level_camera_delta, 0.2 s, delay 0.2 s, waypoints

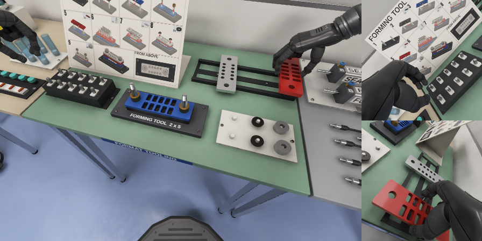R 337 332 423, 0 100 0, -95 0 31, 54, tips 15 10 125, 24 79 125, 6 79 125, -10 40 59, -21 40 53. L -400 253 392, 4 100 6, -52 7 -85, 18, tips 15 -31 124, 24 -64 126, 6 -63 125, -10 -40 66, -21 -39 60. Camera 396, 0 82 58, 100 0 0

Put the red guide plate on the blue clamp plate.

R448438486500533500485t502531494i499484497m499485496r500501498l500501498 L500500500500499500501t500501499i500500500m500500500r500500499l500500501
